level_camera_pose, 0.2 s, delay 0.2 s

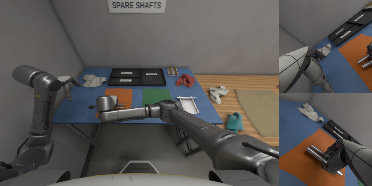R -196 597 388, 0 100 0, -1 0 100, 9, tips 17 40 134, 24 65 135, 6 65 135, -11 65 131. L -407 437 401, 0 100 0, 0 0 -100, 104, tips 9 10 133, 25 -112 135, 6 -113 135, -11 -113 131. Base. Head 0 48. Camera 629, 0 75 67, 100 0 0
R451649347500600500499500600009t500500500i500500500m500500500r500500500 L398609350500600500500500400104t500500500i500500500m500500500r500500500 B500500500 E500500

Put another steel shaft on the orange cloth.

R451653347500600500499500600000t499524490i499485495m500492497r500497499
